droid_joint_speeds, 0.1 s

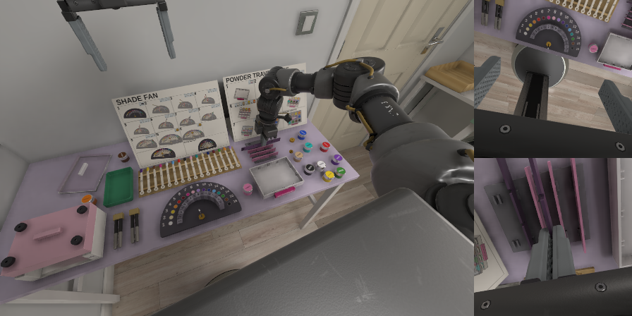R joints 85 38 -106 73 -70 2 40, 587 -366 75, 1 1 -100, -100 7 -1, 2. L joints 152 -13 -141 73 -32 75 -171, 513 -8 530, 0 0 -100, 0 -100 0, 110. Torso joints 766. Base. Camera 119 -31 676, 57 -25 -78, -41 -91 0

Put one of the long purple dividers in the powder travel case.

[-0.06, 0.48, 0.06, 1.14, 0.00, -0.32, 0.55, 1.00, 0.00, -0.01, 0.00, 0.00, 0.00, 0.00, 0.00, 0.00, 0.000, 0.000, 0.000, 0.00]
